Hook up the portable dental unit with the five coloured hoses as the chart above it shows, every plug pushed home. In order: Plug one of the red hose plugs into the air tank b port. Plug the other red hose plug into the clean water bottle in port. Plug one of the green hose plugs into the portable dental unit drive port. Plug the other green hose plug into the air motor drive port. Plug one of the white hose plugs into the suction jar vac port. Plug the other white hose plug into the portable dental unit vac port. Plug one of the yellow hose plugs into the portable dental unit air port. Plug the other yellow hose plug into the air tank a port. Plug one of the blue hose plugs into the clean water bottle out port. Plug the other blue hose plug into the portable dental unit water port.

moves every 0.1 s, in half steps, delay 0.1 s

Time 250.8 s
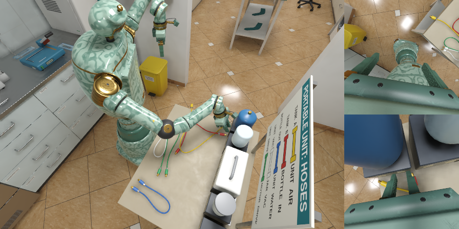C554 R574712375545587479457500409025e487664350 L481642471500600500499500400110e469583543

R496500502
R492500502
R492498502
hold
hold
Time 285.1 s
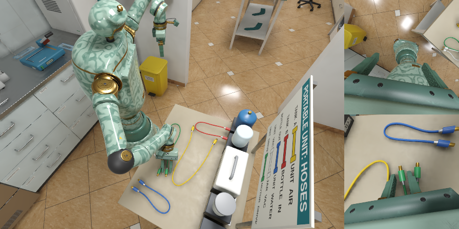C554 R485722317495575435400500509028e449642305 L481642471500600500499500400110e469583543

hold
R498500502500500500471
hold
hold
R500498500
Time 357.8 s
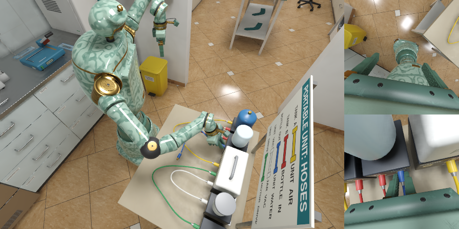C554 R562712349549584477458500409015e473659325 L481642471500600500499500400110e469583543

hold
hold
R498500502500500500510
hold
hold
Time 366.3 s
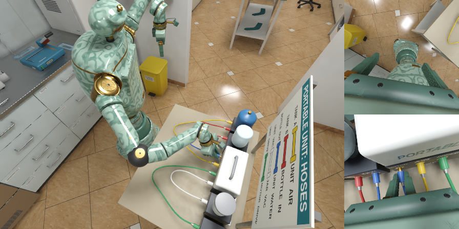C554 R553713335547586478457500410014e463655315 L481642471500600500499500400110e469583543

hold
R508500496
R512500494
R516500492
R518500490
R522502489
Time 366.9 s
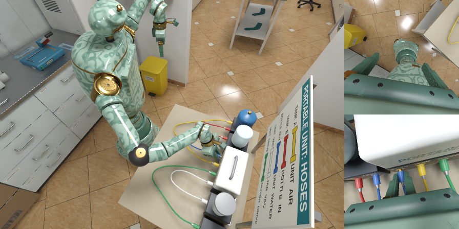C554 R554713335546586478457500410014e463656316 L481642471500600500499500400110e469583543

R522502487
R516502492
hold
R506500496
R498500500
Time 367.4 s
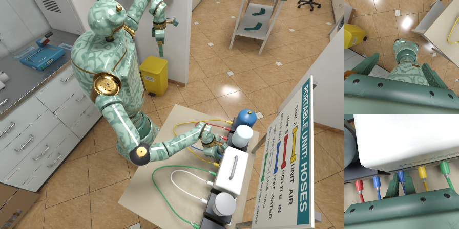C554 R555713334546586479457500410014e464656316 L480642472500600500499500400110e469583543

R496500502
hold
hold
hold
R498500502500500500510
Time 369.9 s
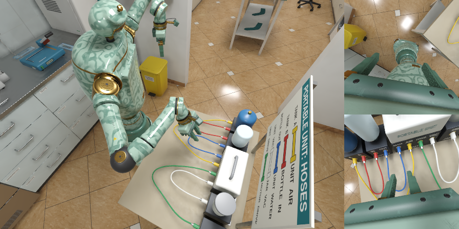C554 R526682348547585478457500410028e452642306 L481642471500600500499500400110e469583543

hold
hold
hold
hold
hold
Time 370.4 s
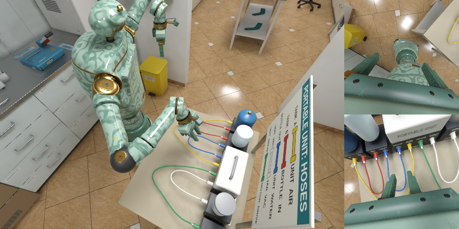C554 R526682348547585478457500410028e452642306 L481642471500600500499500400110e469583543

hold
hold
hold
hold
hold
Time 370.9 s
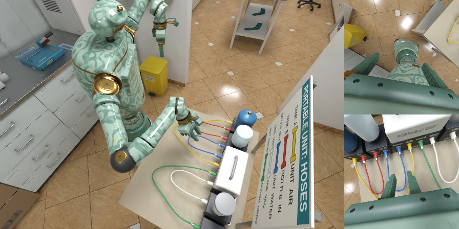C554 R526682348547585478457500410028e452642306 L481642471500600500499500400110e469583543

done
